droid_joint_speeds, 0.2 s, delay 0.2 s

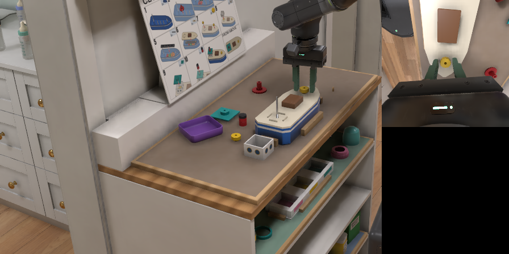R joints 28 29 88 0 63 -119, 443 -275 93, 0 0 -100, 100 2 0, 34. Torso joints 366. Base. Camera -49 1303 857, 43 -77 -47, -89 -44 -8

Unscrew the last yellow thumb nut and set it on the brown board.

[0.00, 0.00, 0.00, 0.00, -0.01, 2.22, 0.69, 0.000, 0.000, 0.000, 0.00]
